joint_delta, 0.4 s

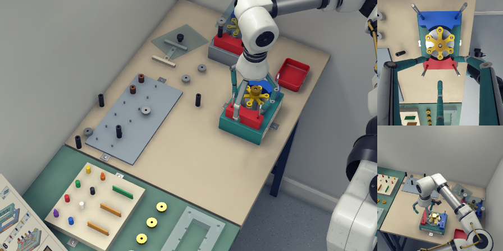R joints 118 64 -104 116 -78 92 78, 434 -240 106, 0 0 -100, -89 46 1, 86, tips 0 -50 199, 43 25 200, -42 24 200. Torso joints 282. Base. Camera 48 793 1439, 29 -53 -80, -85 -52 4

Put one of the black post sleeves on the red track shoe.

R508498507496509512499488t500508500i493496500m507496500 B500500500
